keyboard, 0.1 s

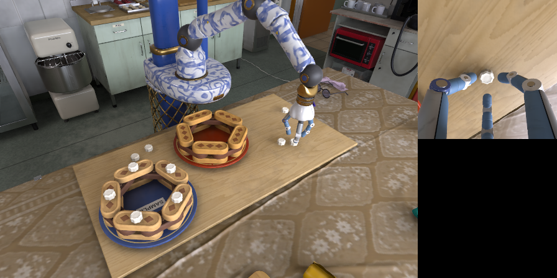R 338 650 844, -1 100 0, 72 0 -70, 44, tips 0 -30 147, 26 15 146, -26 15 146. Base. Camera 706, 0 62 78, 100 1 0

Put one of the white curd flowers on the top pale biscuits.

> f7 x1
